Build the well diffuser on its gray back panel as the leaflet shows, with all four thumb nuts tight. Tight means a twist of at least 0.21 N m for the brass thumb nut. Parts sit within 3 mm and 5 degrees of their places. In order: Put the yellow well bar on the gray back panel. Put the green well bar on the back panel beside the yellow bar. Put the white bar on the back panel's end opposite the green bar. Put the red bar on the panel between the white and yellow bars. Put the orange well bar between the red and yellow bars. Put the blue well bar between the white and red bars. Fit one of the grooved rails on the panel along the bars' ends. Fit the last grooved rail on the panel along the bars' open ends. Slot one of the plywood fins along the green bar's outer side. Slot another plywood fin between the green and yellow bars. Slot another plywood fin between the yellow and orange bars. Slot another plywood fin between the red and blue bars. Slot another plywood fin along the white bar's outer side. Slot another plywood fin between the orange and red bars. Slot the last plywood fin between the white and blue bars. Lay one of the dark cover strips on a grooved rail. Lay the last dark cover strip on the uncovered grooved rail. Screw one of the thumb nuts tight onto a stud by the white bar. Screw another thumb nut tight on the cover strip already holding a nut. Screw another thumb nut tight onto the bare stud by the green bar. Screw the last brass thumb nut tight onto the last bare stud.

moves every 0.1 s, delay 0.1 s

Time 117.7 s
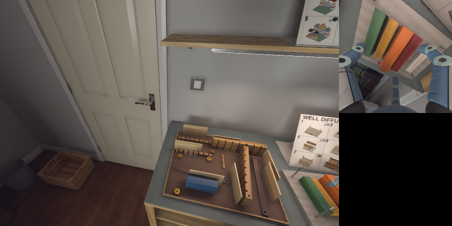C538 R687646314496600500599504488127t500420643i559534647m442534647e620561268

R471485501500492500500t500491496i507504498m493504498
R460489501500489500500i507504498m492504498
R453493501500487500500t500495498i507504497m492504497
R449498501500486500500i507504497m493504497
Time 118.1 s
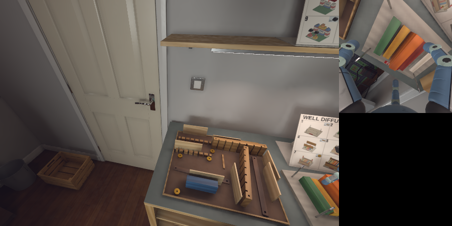C538 R671641315497600500600503504142t500411639i567538644m433539645e609547266

R448501501500485500500t500497499i507504497m493504497
R448502501500486500500t500497499i507504497m493504497
R448503501500486500500t500496498i507504497m493504497
R448504501500485500500t500496497i507504496m493504496
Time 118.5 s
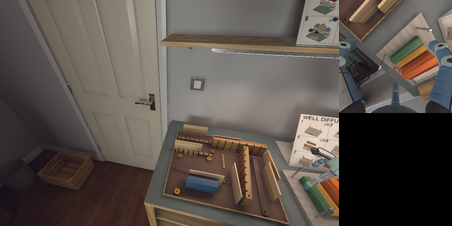C538 R648642315498600500597502526142t500407637i575543641m425543641e595535264

R448504501500485501500t500495497i506504497m493504496
R448504501500486501500t500494497
R449504501500486500500t500493497i503502499m496502498
R449504501500486500500t500493497i503502499m497502499
